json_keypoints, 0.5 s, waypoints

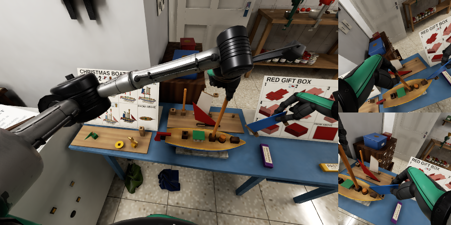R 476 -270 273, 5 40 -91, 99 10 10, 0, tips 15 39 124, 22 51 126, 6 53 125, -10 43 56, -22 42 51. L 471 -88 342, 8 -23 -97, -99 -11 -5, 1, tips 16 -34 124, 17 -56 125, 6 -45 63, -10 -43 56, -22 -42 51. Base. Head 12 45. Camera 94 17 630, 67 15 -73, 21 -98 -1
{"right": {"points": [470.0, -318.4, 382.8, 466.1, -270.9, 272.2, 485.9, -268.9, 274.2], "thumb": [14.7, 39.3, 123.8], "index": [22.3, 51.4, 125.6], "middle": [5.6, 52.6, 124.7], "ring": [-10.0, 42.7, 55.5], "little": [-21.9, 41.6, 50.7]}, "left": {"points": [462.0, -60.3, 458.3, 460.7, -89.0, 341.3, 481.7, -86.7, 342.4], "thumb": [16.1, -34.1, 123.8], "index": [17.1, -55.8, 125.3], "middle": [6.3, -44.8, 63.2], "ring": [-10.4, -42.5, 55.6], "little": [-22.0, -41.6, 50.8]}, "base": [0.0, 0.0, 0.000], "head": [0.213, 0.787]}

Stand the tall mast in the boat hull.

{"right": {"points": [469.9, -318.4, 382.9, 466.0, -270.8, 272.3, 485.8, -268.8, 274.3], "thumb": [16.7, 57.3, 116.8], "index": [20.1, 39.1, 120.3], "middle": [5.6, 45.6, 121.7], "ring": [-10.1, 42.5, 55.6], "little": [-21.2, 40.8, 51.5]}, "left": {"points": [462.0, -60.5, 450.5, 461.3, -89.1, 333.6, 481.3, -86.9, 334.7], "thumb": [17.9, -46.2, 119.8], "index": [18.7, -43.2, 120.4], "ring": [-10.7, -42.8, 55.3], "little": [-21.2, -40.7, 51.5]}, "base": [0.1, 0.2, -0.001]}
